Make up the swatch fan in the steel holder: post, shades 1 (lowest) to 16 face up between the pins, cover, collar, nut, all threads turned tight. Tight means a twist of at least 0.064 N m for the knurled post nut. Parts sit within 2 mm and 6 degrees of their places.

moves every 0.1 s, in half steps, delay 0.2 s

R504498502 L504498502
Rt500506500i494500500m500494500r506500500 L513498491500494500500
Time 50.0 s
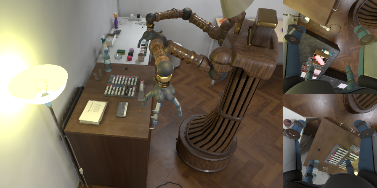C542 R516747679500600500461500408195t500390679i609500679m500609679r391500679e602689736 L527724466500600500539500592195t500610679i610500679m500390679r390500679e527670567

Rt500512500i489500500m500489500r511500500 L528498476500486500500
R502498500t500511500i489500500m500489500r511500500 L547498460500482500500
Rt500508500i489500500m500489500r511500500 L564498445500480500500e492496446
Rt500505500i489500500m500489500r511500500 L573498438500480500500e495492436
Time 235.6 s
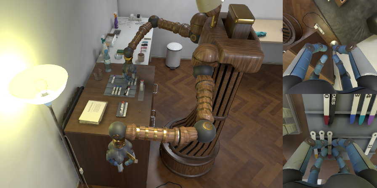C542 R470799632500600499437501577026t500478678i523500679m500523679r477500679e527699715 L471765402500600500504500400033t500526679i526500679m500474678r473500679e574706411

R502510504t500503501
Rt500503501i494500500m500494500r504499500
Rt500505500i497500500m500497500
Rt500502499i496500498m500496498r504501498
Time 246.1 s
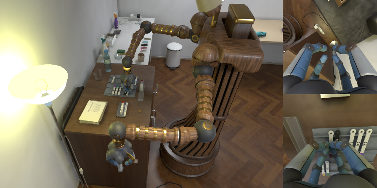C542 R470799596500600500440500580006t500487679i513500679m500513679r487500679e509700689 L470765402500600500504500400033t500526679i526500679m500474678r473500679e574705411

R514494501e498500494
R504488502e498494496
R494480502
R490476503
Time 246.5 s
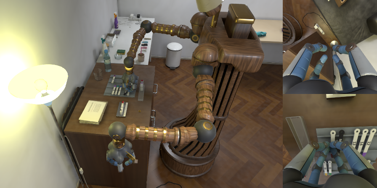C542 R473798596500600500440500580006t500487679i513500679m500513679r487500679e509699690 L470765402500600500504500400033t500526679i526500679m500474678r473500679e574705411

R492482503
R498492502
hold
hold
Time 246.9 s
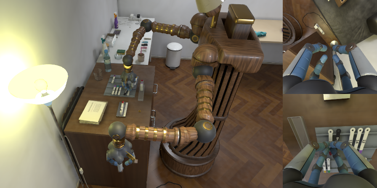C542 R471795596500600500440500580006t500487679i513500679m500513679r487500679e509696690 L470765402500600500504500400033t500526679i526500679m500474678r473500679e574706411

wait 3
R500510500500498498500
R498520500
R498522502
R500516502
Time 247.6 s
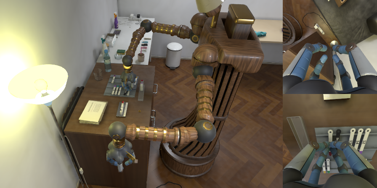C542 R470796596501600500440500580006t500487679i513500679m500513679r487500679e509697689 L470765402500600500504500400033t500526679i526500679m500474678r473500679e574706411

R506508502
R510502501
R510502501
R510500501
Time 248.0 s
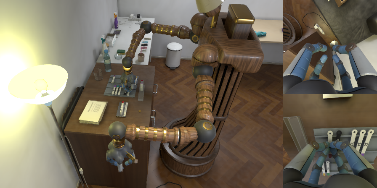C542 R471799596501600500440500580006t500487679i513500679m500513679r487500679e509700689 L470765402500600500504500400033t500526679i526500679m500474678r473500679e574706411

R508496501m500499500
R504490502t500497500i503499500m501502500r498500500
R498480502t500492500i508500500m500508500r492500500e498484496
R496474502t500490500i510500500m500510500r490500500
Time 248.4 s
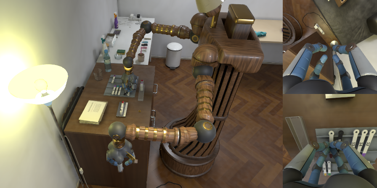C542 R472798596501600500440500580007t500487679i513500679m500513679r487500679e509699689 L470765402500600500504500400033t500526679i526500679m500474678r473500679e574706411

R500482502r492500500
R502494502
hold
hold
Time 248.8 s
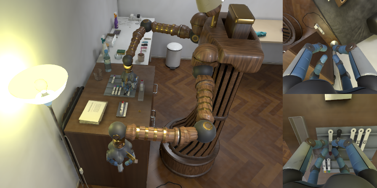C542 R471795596501600500440500580025t500477679i522500679m500522679r478500679e509697689 L470765402500600500504500400033t500526679i526500679m500474678r473500679e574706411

hold
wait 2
R502508502500500502500
R502516502
R502518500
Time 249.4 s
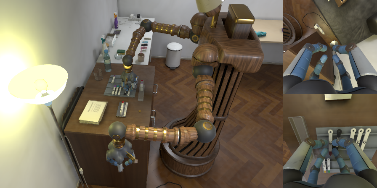C542 R471795596500600500440500580027t500477679i523500679m500523679r477500679e509697689 L470765402500600500504500400033t500526679i526500679m500474678r473500679e574706411

R502514500
R502510502
R502508502
R502506502
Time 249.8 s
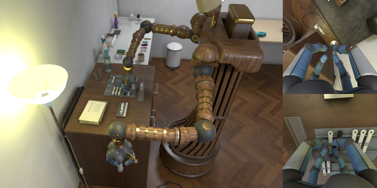C542 R471799596500600500440500580027t500477679i523500679m500523679r477500679e509699689 L470765402500600500504500400033t500526679i526500679m500474678r473500679e574706411

R500504502
R500502502
hold
Rt500504500i497500500m500497500r503500500
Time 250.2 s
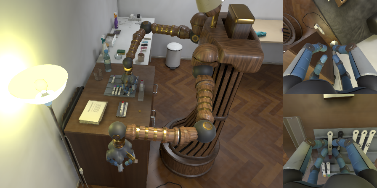C542 R471800596500600500440500580027t500477679i523500679m500523679r477500679e509700689 L470765402500600500504500400033t500526679i526500679m500474678r473500679e574706411

Rt500506500i495500500m500495500r505500500
Rt500506500i495500500m500495500
Rt500501500i499500500m500497500r505500500
Rt500503498i496499498m500496498r503500498
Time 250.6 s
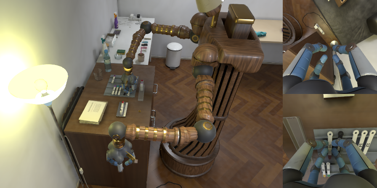C542 R471800596500600500440500580021t500481680i521500679m500521679r480500679e509700689 L470765402500600500504500400033t500526679i526500679m500474678r473500679e574706411

Rt500506496i491499495m500491495r507500496
hold
Rt500505498r506501497
Rt500504499i494499497m499494497r506501497
hold
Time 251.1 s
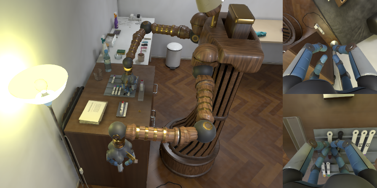C542 R471800596500600500440500580011t500485677i516501677m501516677r484499677e509700689 L470765402500600500504500400033t500526679i526500679m500474678r473500679e574706411

hold
R502490504t500503498
R502476504
R502456502e498474496
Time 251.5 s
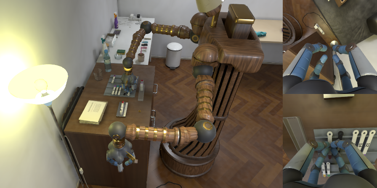C542 R471800596500600500440500580011t500486678i516501677m501516677r484499677e509700689 L470765402500600500504500400033t500526679i526500679m500474678r473500679e574706411

R502440498e498464498
R499428490e495462490 Le492500501
R498430476500498500500e490466477
R490442447e480476453
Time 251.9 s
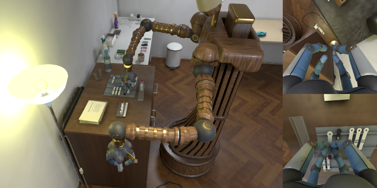C542 R471791596500600500440500580011t500485677i516501677m501516677r484499677e509694690 L470764402500600500504500400033t500526679i526500679m500474678r473500679e574705411

R484464423500498498500e470492426
R483484407500496498500e467508410
R482494403e471512408
R482500403498498500500e474512404
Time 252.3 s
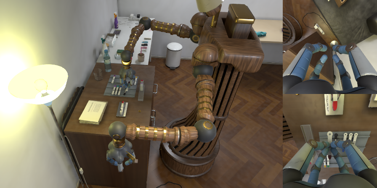C542 R468779582501600500438500579011t500485677i516501677m501516677r484499677e504689676 L470765402500600500504500400033t500526679i526500679m500474678r473500679e574705411

R483500405e478514401
R483498407498498502500e484512403 Le494510502
R483500411e488514403
R488504429498498502500e494518424
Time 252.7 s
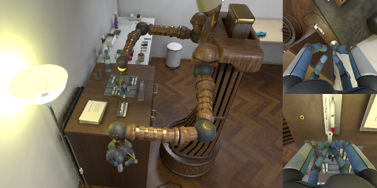C542 R463779560502600499437502578011t500485677i516501677m501516677r484499677e499691655 L470764402500600500504500400033t500526679i526500679m500474678r473500679e574705411

R492502450e498508446
R496506472498498502500
R499506484498498500500
R502504494498498500500
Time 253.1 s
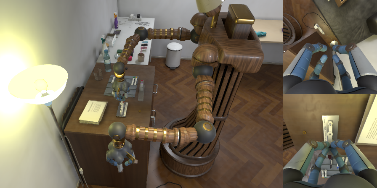C542 R460780547501600499436501577011t500485677i516501677m501515677r484499677e498693644 L470765402500600500504500400033t500526679i526500679m500474678r473500679e574706411

hold
hold
R502498502
hold
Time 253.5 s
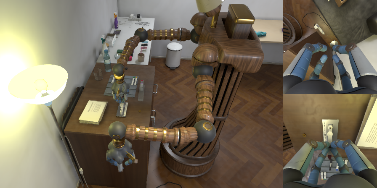C542 R459781544501600498435502576011t500485677i516501677m501515677r484499677e498694641 L470765402500600500504500400033t500526679i526500679m500474678r473500679e574706411

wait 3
R499506492
R499512484502498500500
R501512488
R502510496
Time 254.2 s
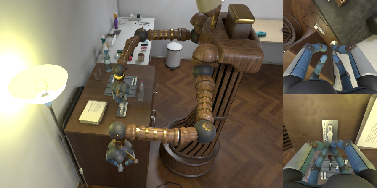C542 R459782543501600498435502576011t500485677i516501677m501515677r484499677e498695641 L470765402500600500504500400033t500526679i526500679m500474678r473500679e574706411

R502510504500500502500
R504512504
R504514502
R502518502
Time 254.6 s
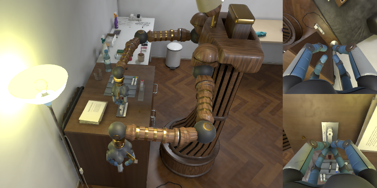C542 R459785542501600500435501576011t500485677i516501677m501515677r484499677e498697638 L470765402500600500504500400033t500526679i526500679m500474678r473500679e574706411

R502524502e501510490
R502528502
R502524502
R502518502
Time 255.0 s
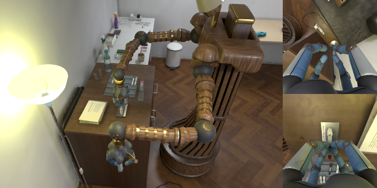C542 R459789542501600500435501576011t500485677i516501677m501515677r484499677e498699637 L470765402500600500504500400033t500526679i526500679m500474678r473500679e574706411

R502508502t500499499i498499498m499499498r502501498
Rt500493500i506499500m499506500r494501500
Rt500488502i511499502m499511502r489502502
Rt500488503i511499503m499512503r489502503
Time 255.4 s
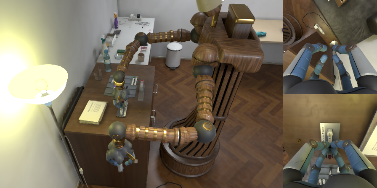C542 R459793542501600500435501576011t500485677i516501677m501515677r484498677e498701637 L470765402500600500504500400033t500526679i526500679m500474678r473500679e574706411

Rt500494502i507500502m499507502r492501502
Rt500498500r497500500
Ri501500500
hold
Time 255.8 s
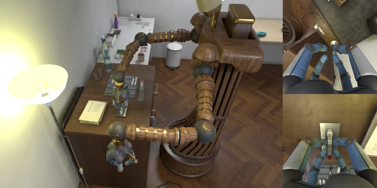C542 R459794542501600500435501576035t500473679i527500679m500527679r473500679e498701637 L470765402500600500504500400033t500526679i526500679m500474678r473500679e574706411

hold
R502480502
R502462502
R502448502
R503446508e500472500 Le492500501
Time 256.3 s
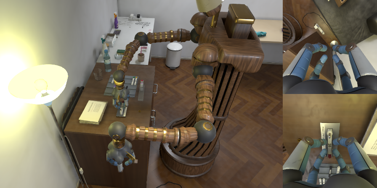C542 R459790542501600499435501576035t500472679i527500679m500527679r473500679e498699637 L470765402500600500504500400033t500526679i526500679m500474678r473500679e574706411

R493466533e500478520
R483492564500502500500t500503500i497500500m500497500r502500500e499494542
R477504588t500502499i497500499m500497499r502500499e501502560
R474506600t500505498i492500497m500492497r507500497e504504572
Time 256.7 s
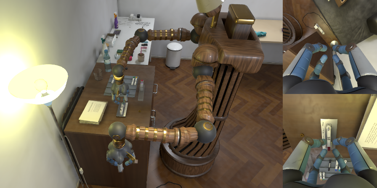C542 R457783546500600500435501576035t500472679i527500679m500527679r473500679e498695641 L470765402500600500504500400033t500526679i526500679m500474678r473500679e574705411

R472506604t500499500i499500500m500499500r500500501e508504574
R472504604t500502500i497500499m500497499r502500500
R474504604502502500500t500504498i494500497m500494497r505500497
R472506604t500499500i501500500m500501500r500499500e513502563
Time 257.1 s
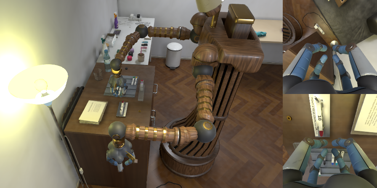C542 R451784568500600499435501576027t500475678i523500678m500522678r476500678e499694658 L470765402500600500503500400033t500526679i526500679m500474678r473500679e574705411

R472506603t500501499i498500499m500498499r503500499e515498559
R472506603t500502499i496500498m500496498r505500498e516502555
R472506604e518506555
R472506604500502500500e520506553
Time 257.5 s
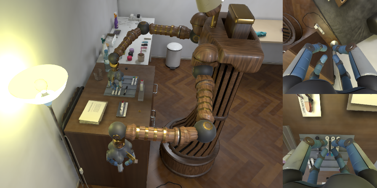C542 R444786594500600500436501577021t500478677i519500676m500519676r480500676e504695677 L470765402500600500504500400033t500526679i526500679m500474678r473500679e574705411

R472504604t500501500i498500500m500498500r501500500e520506549
R472504603t500495503i507500504m500507504r493500504e522508546
R472506603502502502500t500498501i503500502m500503502r497500502e521508542
R472506601t500498502i507500503m500507503r495500503e517508533
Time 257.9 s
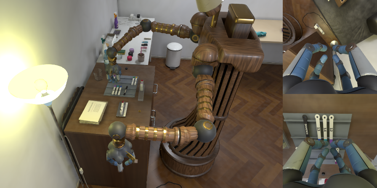C542 R438787614501600499437501577016t500479676i516500675m500515675r483500675e508695687 L470765402500600500504500400033t500526679i526500679m500474678r473500679e574705411

R478510584r497500502e514506525
R485514561
R493518537
R496518520
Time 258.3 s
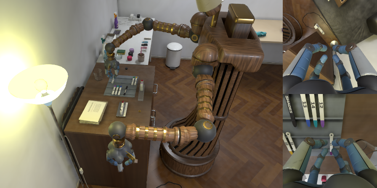C542 R433790634500600500437500578026t500476679i523500678m500522678r477500679e513696697 L470764402500600500504500400033t500526679i526500679m500474678r473500679e574705411

hold
R502502504
hold
hold
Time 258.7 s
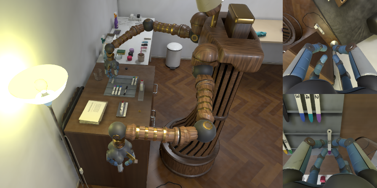C542 R432793637500600500437500578027t500476679i524500678m500523678r477500679e514699698 L470765402500600500504500400033t500526679i526500679m500474678r473500679e574705411

hold
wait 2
R504514502
R506530502
R504532502
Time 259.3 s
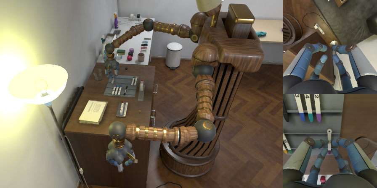C542 R432793638500600500437500578027t500476679i524500679m500523678r477500679e514699698 L470765402500600500504500400033t500526679i526500679m500474678r473500679e574705411

R502522502
R502514500
R502508500
hold
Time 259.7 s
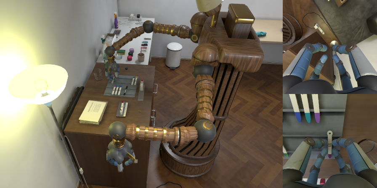C542 R432799638500600500437500578027t500476679i524500679m500523678r477500679e514703698 L470765402500600500504500400033t500526679i526500679m500474678r473500679e574705411

hold
Rt500503500i498500500m500498500r503500500
Rt500505500i496500500m500496500r505500500
Rt500505500i496500500m500496500r505500500
Rt500505500i495500500m500495500r506500500
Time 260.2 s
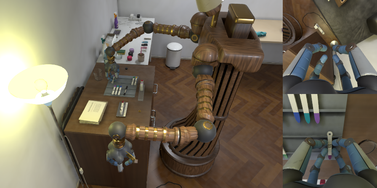C542 R432800637500600500437500578025t500478679i523500679m500522679r478500679e514703697 L470765402500600500504500400033t500526679i526500679m500474678r473500679e574705411

Rt500501500i499500500m500499500r502500500
R502500502t500503498i495500497m500495497r506500497
Rt500505497i493500496m500492496r508500495
Rm500493496
Rt500505498i494499497m500494497r507501496
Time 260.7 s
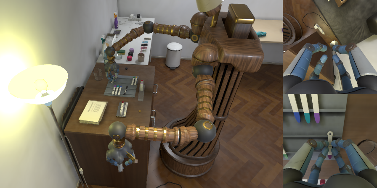C542 R432800637500600500437500578015t500483678i518501677m500518678r484499678e514703697 L470765402500600500504500400033t500526679i526500679m500474678r473500679e574705411

Rt500504498i494499497m499494497r507501497
hold
R502498502
R502488502e498492496
R502474502e500484500
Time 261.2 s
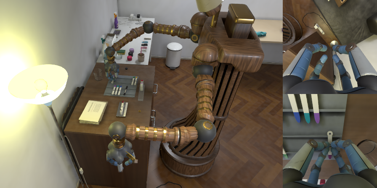C542 R432800638500600500437500578011t500486677i517501677m501516677r485498677e514703697 L470765402500600500504500400033t500526679i526500679m500474678r473500679e574705411

R504454502e498478500
R504440500e498468498
R505430492e496464494
R510428477e495464490
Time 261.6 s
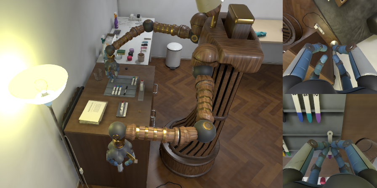C542 R432795638500600500437500578011t500486677i517501677m501516677r486498677e514700698 L470765402500600500504500400033t500526679i526500679m500474678r473500679e574705411

R518446448498500500500e486476477
R524464422e479486464
R529482411500500498500e474492452
R531492407
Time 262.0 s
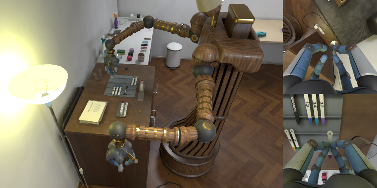C542 R434781631499600500437500578011t500486677i517501677m501516677r486498677e514692698 L470765402500600500504500400033t500526679i526500679m500474678r473500679e574705411

R531500407
R531500407498498500500e474506444
R533500407e475500442
R533498405
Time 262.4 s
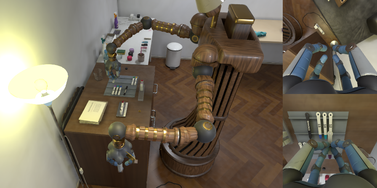C542 R440779611500600500437500578011t500486677i517501677m501516677r486498677e509691688 L470765402500600500504500400033t500526679i526500679m500474678r473500679e574705411

R533498405
R531498405e479504431
R531498407498498500500e481506431
R531498407e482506427
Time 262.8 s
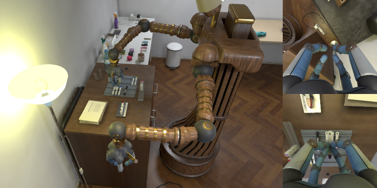C542 R446779589500600499437501577011t500486677i517501677m501516677r486498677e504691676 L470765402500600500504500400033t500526679i526500679m500474678r473500679e574705411

R531498407e484506423
R531498407498500500500e486510421
R531498407e490508423
R531502413e492510420
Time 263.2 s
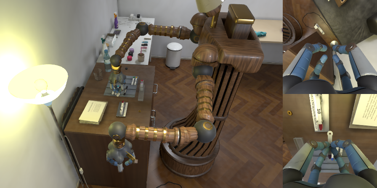C542 R452779568500600499436501577011t500486677i517501677m501516677r486498677e500691661 L470765402500600500504500400033t500526679i526500679m500474678r473500679e574705411

R525500430498498500500e495510432
R518502452e496512450
R512506473e498514468
R509508485e498512476
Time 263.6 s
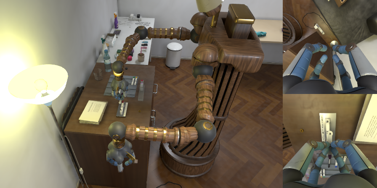C542 R458779549501600499436502576011t500486677i517501677m501516677r486498677e498692645 L470765402500600500504500400033t500526679i526500679m500474678r473500679e574705411

R506506494e499510484
Re501502490
hold
hold
